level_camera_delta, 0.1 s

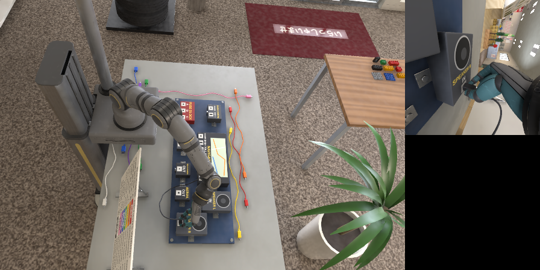R 36 1116 268, -70 70 -13, 18 1 -98, 3, tips 11 30 103, 13 53 106, 6 38 53. Base. Camera 1184, 9 85 52, 99 -11 0

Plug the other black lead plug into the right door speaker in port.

R499501500501500500502t501498500i500501499m500500500 B500500500
